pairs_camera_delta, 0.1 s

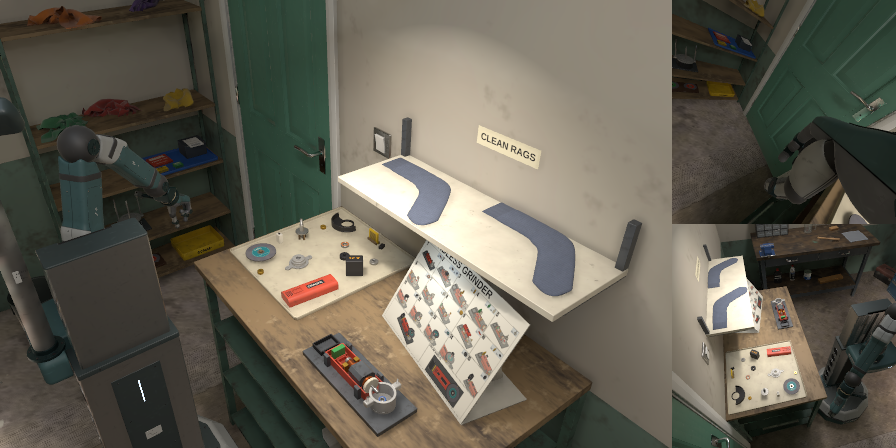R -536 -10 1980, -4 83 56, 41 -50 76, 17, tips 15 25 124, 15 69 125, 7 44 74. Base. Camera 1139, -2 -84 -54

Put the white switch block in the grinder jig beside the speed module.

position x=+60 y=+3 z=+0 rotation rx=-0.3 ry=+5.6 rz=+3.3 thumb thumb_x=+0 thumb_y=+0 thumb_z=+0 index index_x=+0 index_y=+0 index_z=+0 middle middle_x=+0 middle_y=-1 middle_z=-1 | base forward=+0 left=+0 turn_left=+0.0
